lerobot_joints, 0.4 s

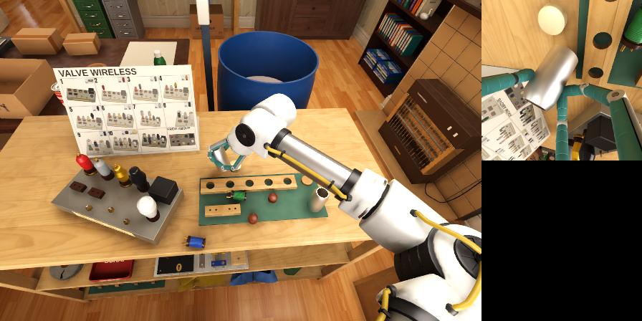R joints 100 86 -97 106 99 -60 -108, 586 -474 99, 42 30 -86, -59 81 -1, 29, tips 0 -49 199, 2 5 198, -6 4 198. Torso joints 331. Base. Camera 185 -302 674, 50 -33 -80, -50 -87 4
{"j1.pos": 99.7, "j2.pos": 86.0, "j3.pos": -96.5, "j4.pos": 106.1, "j5.pos": 99.0, "j6.pos": -60.2, "j7.pos": -108.4, "grip.pos": 16, "thumb_x.pos": 0.0, "thumb_y.pos": -49.2, "thumb_z.pos": 198.7, "index_x.pos": 2.0, "index_y.pos": 5.0, "index_z.pos": 198.1, "middle_x.pos": -6.4, "middle_y.pos": 4.3, "middle_z.pos": 198.4, "t1.pos": 330.5, "forward.pos": 0.0, "left.pos": 0.0, "turn_left.pos": 0.0}

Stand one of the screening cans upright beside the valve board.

{"j1.pos": 89.2, "j2.pos": 86.4, "j3.pos": -100.8, "j4.pos": 113.3, "j5.pos": 98.5, "j6.pos": -24.8, "j7.pos": -108.5, "grip.pos": 17, "thumb_x.pos": 0.0, "thumb_y.pos": -27.2, "thumb_z.pos": 196.0, "index_x.pos": -17.6, "index_y.pos": -9.7, "index_z.pos": 187.4, "middle_x.pos": 12.5, "middle_y.pos": -10.6, "middle_z.pos": 188.7, "t1.pos": 330.5, "forward.pos": 0.0, "left.pos": 0.0, "turn_left.pos": 0.0}
